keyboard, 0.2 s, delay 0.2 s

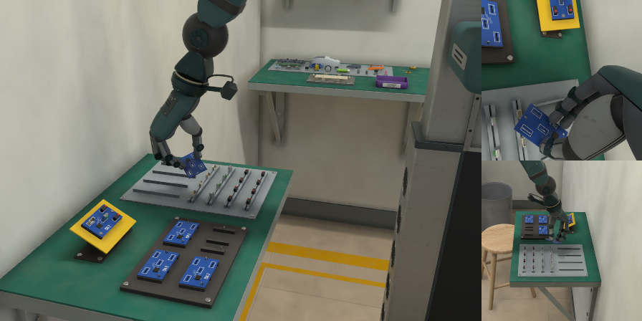R -104 351 790, 24 92 32, -89 34 -30, 22, tips 15 25 125, 21 60 126, 4 64 125. Base. Camera 427, 0 41 91, 100 0 0

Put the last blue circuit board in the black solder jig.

> d15 s8 i1 q20 l9 x15
